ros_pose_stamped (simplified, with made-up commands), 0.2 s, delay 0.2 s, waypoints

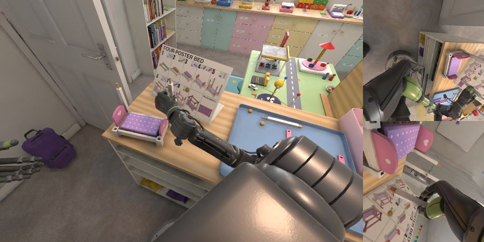R 509 -312 197, 60 -78 -21, 79 61 0, 14, tips 15 32 124, 24 61 126, 6 62 125, -10 42 57, -22 42 52. L 504 174 246, -24 -96 -18, -18 -14 97, 96, tips 15 12 123, 21 -106 124, 4 -106 125, -13 -107 122, -28 -104 102. Base. Head -37 49. Camera 85 -46 620, 52 -39 -76, -61 -80 0
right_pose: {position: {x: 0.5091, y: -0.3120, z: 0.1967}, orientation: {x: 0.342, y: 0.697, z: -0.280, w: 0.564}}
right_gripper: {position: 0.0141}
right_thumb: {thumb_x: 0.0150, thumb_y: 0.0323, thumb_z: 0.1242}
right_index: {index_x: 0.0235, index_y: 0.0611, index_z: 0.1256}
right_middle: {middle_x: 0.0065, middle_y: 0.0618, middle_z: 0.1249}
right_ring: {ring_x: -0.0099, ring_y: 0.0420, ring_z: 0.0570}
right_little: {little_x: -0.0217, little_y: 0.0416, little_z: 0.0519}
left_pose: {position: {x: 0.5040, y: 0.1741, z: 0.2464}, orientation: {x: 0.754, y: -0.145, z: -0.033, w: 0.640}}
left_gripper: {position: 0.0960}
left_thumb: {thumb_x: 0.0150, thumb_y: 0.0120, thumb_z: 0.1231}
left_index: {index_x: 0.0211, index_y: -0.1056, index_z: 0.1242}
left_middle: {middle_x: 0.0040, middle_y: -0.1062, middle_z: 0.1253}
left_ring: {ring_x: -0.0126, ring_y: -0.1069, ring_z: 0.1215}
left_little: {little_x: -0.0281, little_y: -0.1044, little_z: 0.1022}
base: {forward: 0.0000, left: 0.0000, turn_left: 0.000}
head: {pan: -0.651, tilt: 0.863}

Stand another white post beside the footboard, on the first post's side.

right_pose: {position: {x: 0.5190, y: -0.2871, z: 0.1595}, orientation: {x: 0.336, y: 0.695, z: -0.281, w: 0.570}}
right_gripper: {position: 0.0000}
right_thumb: {thumb_x: 0.0160, thumb_y: 0.0409, thumb_z: 0.1220}
right_index: {index_x: 0.0230, index_y: 0.0563, index_z: 0.1245}
right_middle: {middle_x: 0.0063, middle_y: 0.0597, middle_z: 0.1243}
right_ring: {ring_x: -0.0100, ring_y: 0.0419, ring_z: 0.0571}
right_little: {little_x: -0.0213, little_y: 0.0411, little_z: 0.0522}
left_pose: {position: {x: 0.5039, y: 0.1741, z: 0.2465}, orientation: {x: 0.754, y: -0.138, z: -0.030, w: 0.641}}
base: {forward: 0.0007, left: 0.0002, turn_left: 0.001}
